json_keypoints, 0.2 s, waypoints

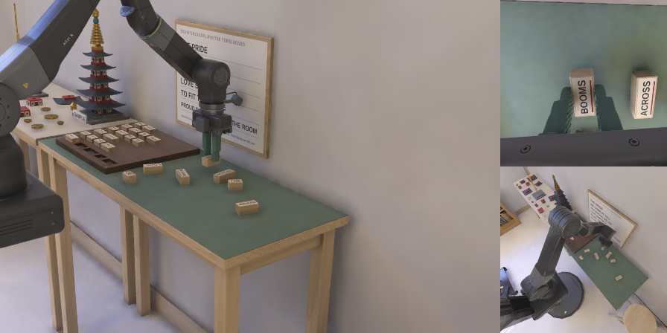R 637 -17 787, 0 0 -100, 12 -99 0, 23. Base. Camera -294 -1294 1324, 60 72 -34, 77 -63 3
{"arm": {"points": [636.7, -17.7, 907.4, 634.0, 4.0, 787.5, 639.3, -38.7, 787.4]}, "base": [0.0, 0.0, 0.000]}

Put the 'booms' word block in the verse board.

{"arm": {"points": [617.3, 16.0, 929.8, 615.8, 31.2, 809.9, 618.4, 1.4, 809.8]}, "base": [-0.1, -0.2, 0.000]}
